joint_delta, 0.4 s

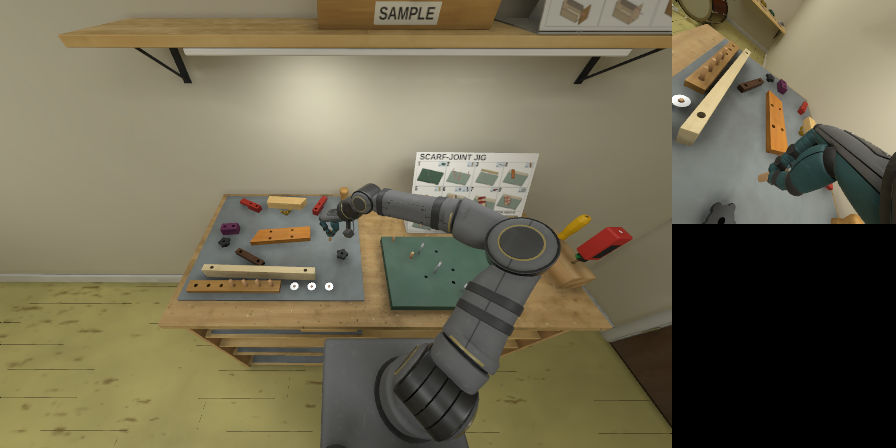R joints 48 54 81 108 -49 35 -14, 480 179 976, 0 0 -100, 50 87 0, 0, tips 13 31 104, 19 38 104, 6 47 106. Torso joints 573. Base. Head 0 49. Camera 18 159 1543, 66 0 -75, 0 -100 0

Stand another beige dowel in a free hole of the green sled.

R745573583578517578347500t502509497i500500499m499494497 B500500500
